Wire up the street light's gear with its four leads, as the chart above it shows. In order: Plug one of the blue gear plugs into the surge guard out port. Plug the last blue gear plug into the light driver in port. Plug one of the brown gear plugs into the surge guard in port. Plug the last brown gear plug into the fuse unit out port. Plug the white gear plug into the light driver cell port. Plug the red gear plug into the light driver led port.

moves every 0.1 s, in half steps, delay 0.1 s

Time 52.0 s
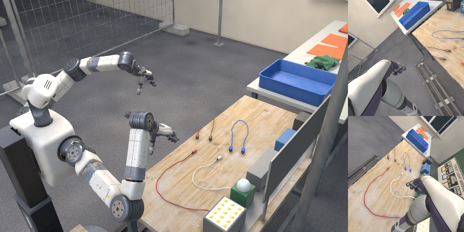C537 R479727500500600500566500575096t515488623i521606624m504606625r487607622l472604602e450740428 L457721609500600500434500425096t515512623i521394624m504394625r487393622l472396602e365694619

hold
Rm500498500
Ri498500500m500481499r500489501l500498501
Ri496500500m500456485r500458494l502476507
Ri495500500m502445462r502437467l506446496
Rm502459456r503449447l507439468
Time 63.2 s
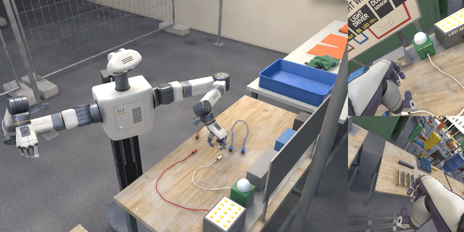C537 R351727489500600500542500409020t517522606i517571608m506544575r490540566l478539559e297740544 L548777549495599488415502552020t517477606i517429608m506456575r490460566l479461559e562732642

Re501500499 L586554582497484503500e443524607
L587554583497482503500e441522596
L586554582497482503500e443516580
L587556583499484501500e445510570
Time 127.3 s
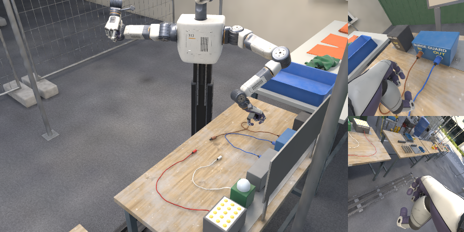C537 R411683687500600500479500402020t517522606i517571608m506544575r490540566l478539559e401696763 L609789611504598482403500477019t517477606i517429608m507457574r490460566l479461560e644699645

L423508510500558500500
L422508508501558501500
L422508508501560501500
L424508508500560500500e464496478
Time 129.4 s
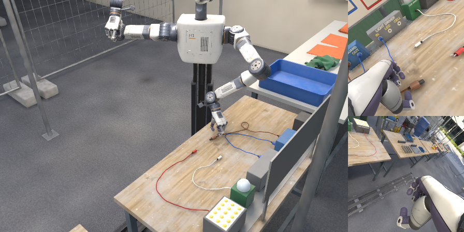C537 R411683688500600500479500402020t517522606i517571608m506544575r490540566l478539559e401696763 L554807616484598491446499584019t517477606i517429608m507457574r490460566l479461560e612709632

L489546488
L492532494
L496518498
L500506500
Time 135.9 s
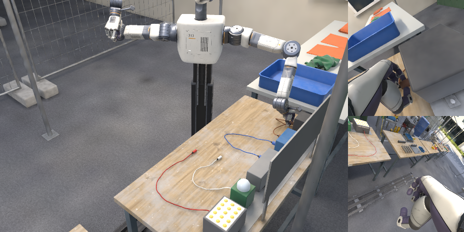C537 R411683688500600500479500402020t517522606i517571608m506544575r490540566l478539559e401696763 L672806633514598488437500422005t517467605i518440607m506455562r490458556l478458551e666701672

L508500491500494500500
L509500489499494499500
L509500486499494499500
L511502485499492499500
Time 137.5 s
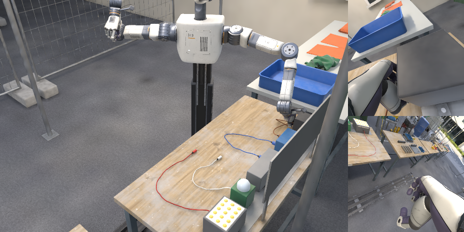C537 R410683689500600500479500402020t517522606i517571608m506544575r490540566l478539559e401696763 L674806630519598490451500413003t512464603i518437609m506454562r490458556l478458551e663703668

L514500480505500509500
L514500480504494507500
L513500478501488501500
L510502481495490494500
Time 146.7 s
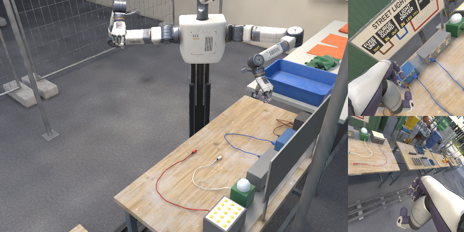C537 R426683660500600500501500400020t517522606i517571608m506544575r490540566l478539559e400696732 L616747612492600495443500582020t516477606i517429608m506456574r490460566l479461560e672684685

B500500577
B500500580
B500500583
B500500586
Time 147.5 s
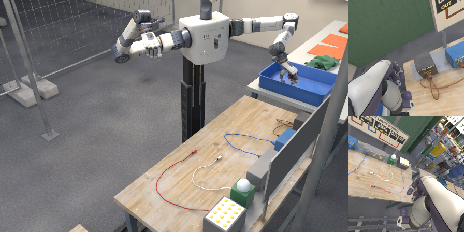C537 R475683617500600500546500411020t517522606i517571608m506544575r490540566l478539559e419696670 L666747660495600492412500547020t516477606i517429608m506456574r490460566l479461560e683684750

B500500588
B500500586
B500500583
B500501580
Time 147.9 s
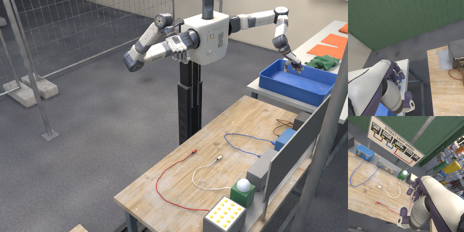C537 R508683605500600500567500426020t517522606i517571608m506544575r490540566l478539559e441696642 L683747694497600490403500524020t516477606i517429608m506456574r490460566l479461560e677684785

B500501576
B500500572
B500500566
B500500561
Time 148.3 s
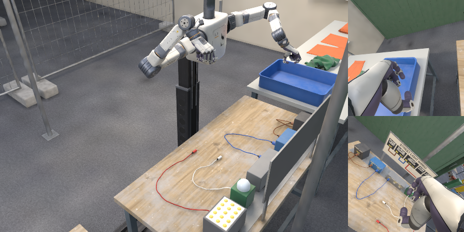C537 R535683601500600500580500440020t517522606i517571608m506544575r490540566l478539559e465696623 L689747722499600490400500505020t516477606i517429608m506456574r490460566l479461560e664684814

B500500555
B500500548
B500500541
B500500534
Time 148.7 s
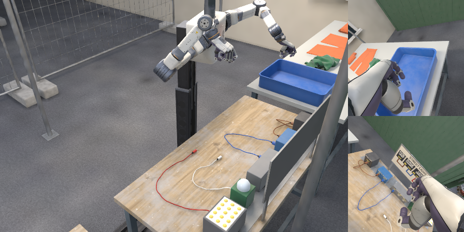C537 R561683603500600500590500456020t517522606i517571608m506544575r490540566l478539559e485696612 L690747750501600490401500486020t516477606i517429608m506456574r490460566l479461560e651684833

B500500526
B500500518
B500500510
hold
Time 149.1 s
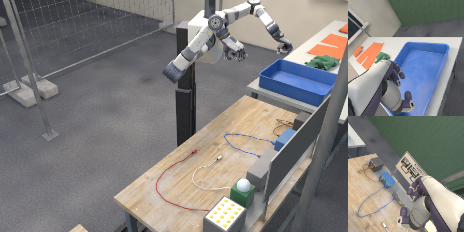C537 R572683605500600500593500463020t517522606i517571608m506544575r490540566l478539559e495696608 L689747762502600490402500478020t516477606i517429608m506456574r490460566l479461560e643684841

hold
hold
hold
hold
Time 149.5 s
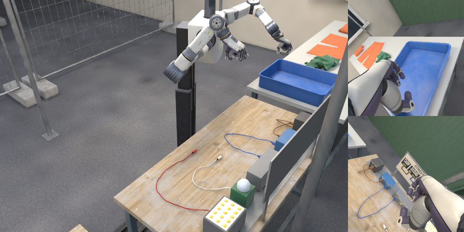C537 R572683605500600500593500463020t517522606i517571608m506544575r490540566l478539559e496696608 L689747763502600490402500478020t516477606i517429608m506456574r490460566l479461560e643684842

E499500
E487500
E464500
E432500
E399500
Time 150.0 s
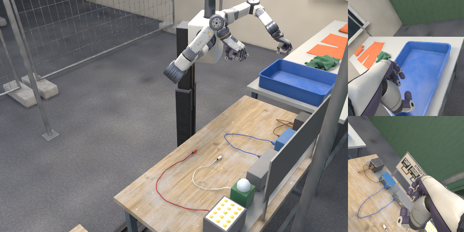C537 R572683605500600500593500463020t517522606i517571608m506544575r490540566l478539559e496696608 L689747763502600490402500478020t516477606i517429608m506456574r490460566l479461560e643684842

E371500
E350500
E339500
E338500
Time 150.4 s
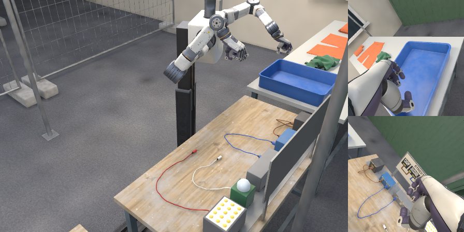C537 R572683605500600500593500463020t517522606i517571608m506544575r490540566l478539559e496696608 L689747763502600490402500478020t516477606i517429608m506456574r490460566l479461560e643684842

E347500
E366500
E393500
E428500
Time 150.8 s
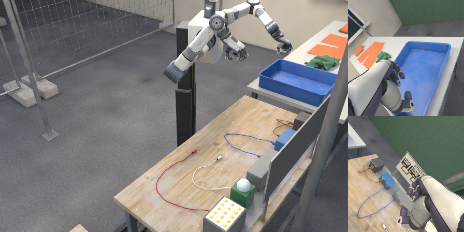C537 R572683605500600500593500464020t517522606i517571608m506544575r490540566l478539559e496696608 L689747763502600490402500478020t516477606i517429608m506456574r490460566l479461560e643684842

hold
hold
hold
hold
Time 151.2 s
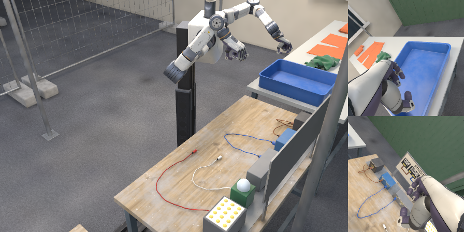C537 R572683605500600500593500464020t517522606i517571608m506544575r490540566l478539559e496696608 L689747763502600490402500478020t516477606i517429608m506456574r490460566l479461560e643684842

hold
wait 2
R496520493500502500500t500502500i500497500m500500499
R491540487501504499500t501511497i502489496m500500497r500500498l501500499e479532516
R486564478503506497500t500504499i500496499m500500499r500500499l501500500
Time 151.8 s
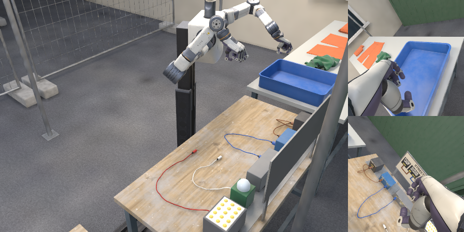C537 R572684605500600500593500463020t517522606i517571608m506544574r490540566l478539559e495697608 L689747763502600490402500478020t516477606i517429608m506456574r490460566l479461560e643684842

R483578472503508497500t501512496i502489495m500500498r500500498l500500499
R478598466503510497500t500497502i499504502m500500502r500500501l500500501
R475610463503512497500e453572555
R474618459503514497500e458576561
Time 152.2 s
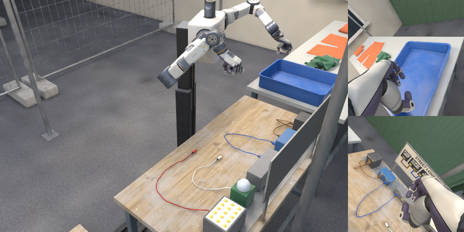C537 R568702598502600503590499457008t517531605i518563606m506544573r490540565l479539559e487707615 L689747763502600490402500478020t516477606i517429608m506456574r490460566l479461560e643684842

R476618457503514497500e462566563
R474620459504512496500e466562565
R474620459504512496500e482570561
R474618459504514496500e489566557
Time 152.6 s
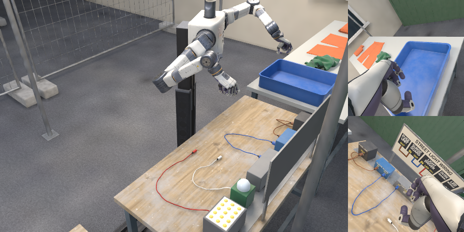C537 R563727590504600506586499449014t517526606i517568607m506544574r490540566l479539559e479722628 L689747763502600490402500478020t516477606i517429608m506456574r490460566l479461560e643684842

R476618457503514497500
R474620459503512497500
R474620459503512497500
R473620460503514497500
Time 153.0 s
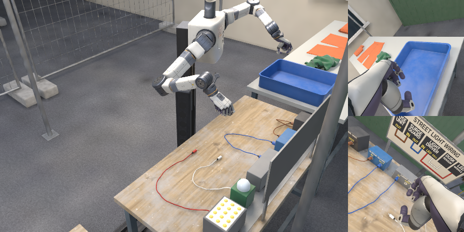C537 R558751582507599508581499442014t517526606i517568607m506544574r490540566l479539559e477733639 L689747763502600490402500478020t516477606i517429608m506456574r490460566l479461560e643684842

R474620459503514497500
R474622459503514497500
R474620459503512497500
R475616460503512497500
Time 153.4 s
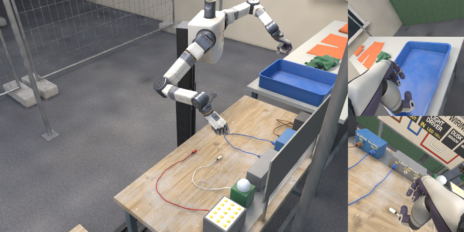C537 R553776573510599510575499434014t517526606i517568607m506544574r490540566l479539559e478740645 L689747763502600490402500478020t516477606i517429608m506456574r490460566l479461560e643684842

R477606462503512497500
R479590468501510499500
R483574475501508499500
R488554481501506499500
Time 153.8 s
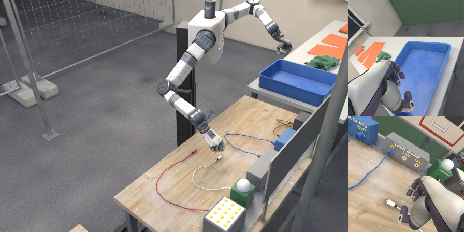C537 R549796566512599512570500429014t517526606i517568607m506544574r490540566l479539559e483746647 L689747763502600490402500478020t516477606i517429608m506456574r490460566l479461560e643684842

R492538488501506499500
R496518493
hold
hold
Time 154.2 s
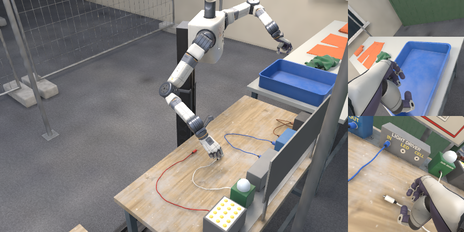C537 R547803564513598513568500427014t517526606i517568607m506544574r490540566l479539559e486749647 L689747763502600490402500478020t516477606i517429608m506456574r490460566l479461560e643684842

R500500500
hold
R504506502
R512514508
R519524512
R523532517499500501500
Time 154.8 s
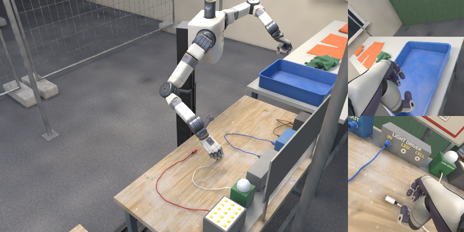C537 R548804565513598513568500427014t517526606i517568607m506544574r490540566l479539559e487749647 L689747763502600490402500478020t516477606i517429608m506456574r490460566l479461560e643684842

R524540518
R520540514
R514536509
R508528506
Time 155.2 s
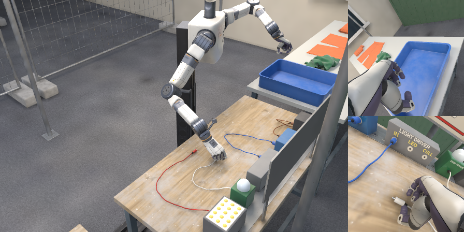C537 R553812568513598512568500427014t517526606i517568607m506544574r490540566l479539559e489752649 L689747763502600490402500478020t516477606i517429608m506456574r490460566l479461560e643684842

R504518504
R501508501
hold
R500500500
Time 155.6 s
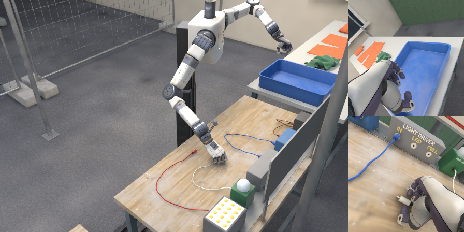C537 R554816569513598512568500427014t517526606i517568607m506544574r490540566l479539559e491754649 L689747763502600490402500478020t516477606i517429608m506456574r490460566l479461560e643684842

hold
Rt500505500i500496501
hold
Ri500495500
Rt500502500i501494500
Ri501494500
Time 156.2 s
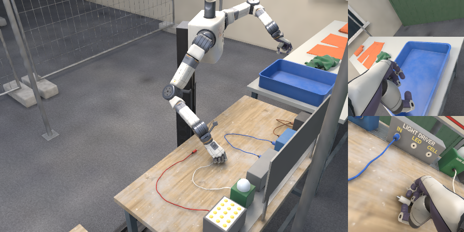C537 R554816569513598512568500427009t517530607i517565608m506544574r490540566l479539559e491754649 L689747763502600490402500478020t516477606i517429608m506456574r490460566l479461560e643684842

Rt500502500i501495500
Rt500503500i500494500
Rt500500499i500499499
Rt501508495i502491494m500500498r500500498l500500499
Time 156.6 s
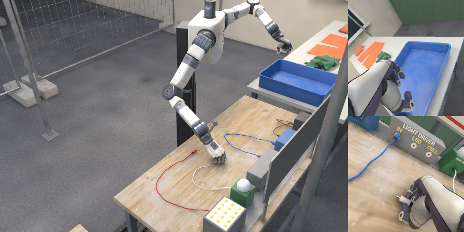C537 R554816569513598512568500427004t517532607i518558609m506544574r490540566l479539559e491754649 L689747763502600490402500478020t516477606i517429608m506456574r490460566l479461560e643684842

Rt503517490i504483488m500500497r500500497l500500497
R500498500t504523486i505479484m500500497l501500497
R500478497499506499500t503521487i504480485m500500497r500500497
R500458494499514499500t503523487i505478485m500500497r500500497l501501498
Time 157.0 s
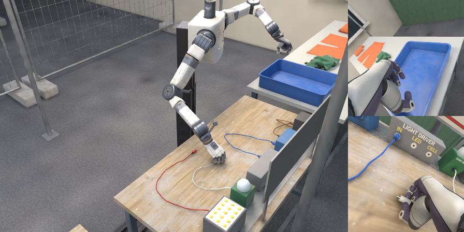C537 R554816569513598512568500427001t518534605i519556607m506544572r490540564l479539557e491754649 L689747763502600490402500478020t516477606i517429608m506456574r490460566l479461560e643684842

R501452489500526500500m500500497l501501498
R503460482501538499500m500500497r500500497l500500498
R506474476501550499500t503522486m500500497l500500498
R504488475500558500500i505478483m500500497r500501497l500500498
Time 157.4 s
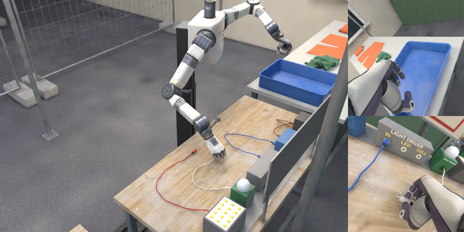C537 R554807566515598509555500416000t518535606i519556608m506544568r490540561l479540555e490754651 L689747763502600490402500478020t516477606i517429608m506456574r490460566l479461560e643684842

R506498473500562500500
R506500473500562500500m500500497r500501498l500501498
R506500473500562500500
R506500473500562500500m500501498r499501498
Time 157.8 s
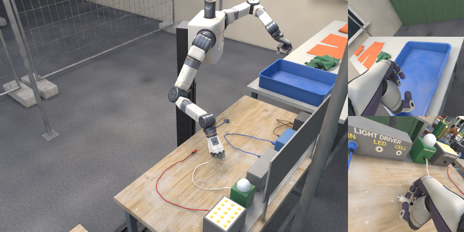C537 R555806562518598504522500402000t518535606i519556608m506544565r490541558l479540553e501762655 L689747763502600491402500478020t516477606i517429608m506456574r490460566l479461560e643684842

R506502473500562500500
R507502472501562501500
R506502473501562501500
R507502475501558501500
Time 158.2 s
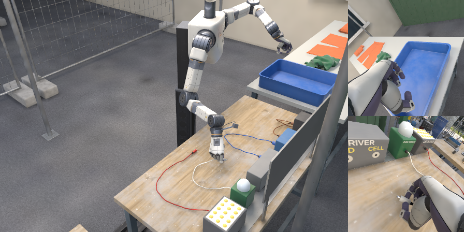C537 R556806555519598495473500404001t518535606i519556608m506545563r490542556l478541551e518769656 L689747763502600491402500478020t516477606i517429608m506456574r490460566l479461560e643684842

R505502479500550503500
R505500482500540503500
R503502489500530500500
R502500490500520500500
